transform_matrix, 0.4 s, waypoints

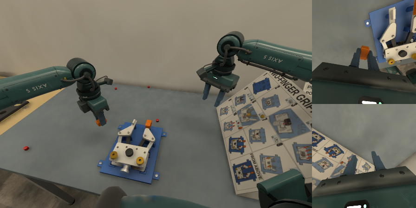R 429 -351 169, 0 0 -100, 94 34 -1, 44. L 501 84 112, -1 1 -100, -85 -53 1, 21. Base. Head -17 40. Camera 110 -25 485, 73 -22 -64, -29 -96 0
right matrix: -0.344 0.939 -0.004 0.429 0.939 0.344 -0.003 -0.351 -0.002 -0.005 -1.000 0.169; gripper: 0.044
left matrix: 0.528 -0.849 -0.013 0.501 -0.849 -0.528 0.009 0.084 -0.014 0.006 -1.000 0.112; gripper: 0.021
base: 0.000 0.000 0.000
head: -0.294 0.701

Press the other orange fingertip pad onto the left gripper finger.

right matrix: -0.343 0.939 -0.003 0.430 0.939 0.343 -0.002 -0.351 -0.001 -0.004 -1.000 0.170
left matrix: 0.819 -0.573 -0.002 0.507 -0.573 -0.819 0.003 -0.016 -0.003 -0.002 -1.000 0.106; gripper: 0.010
head: -0.291 0.701
